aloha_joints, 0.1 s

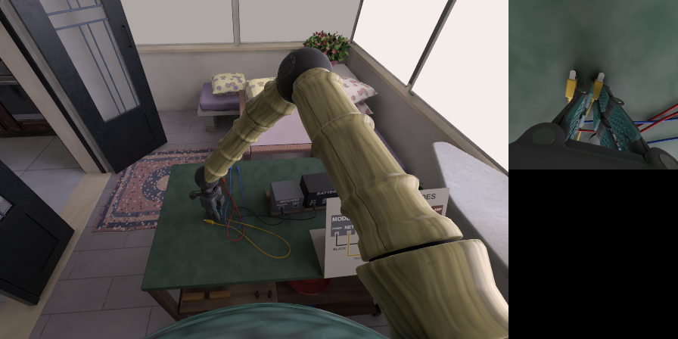R joints 104 2 32 91 111 34 -168, 716 28 20, 1 -1 -100, 86 -51 1, 12. Torso joints 760. Base. Head -12 45. Camera 130 -17 851, 69 -15 -71, -21 -98 0
[1.808, 0.041, 0.557, 1.595, 1.939, 0.601, -2.938, 0.11, 0.760, 0.000, 0.000, 0.000, -0.211, 0.786]

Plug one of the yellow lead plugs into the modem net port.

[1.803, 0.049, 0.561, 1.584, 1.942, 0.610, -2.955, 0.09, 0.760, 0.000, 0.000, 0.001, -0.211, 0.786]
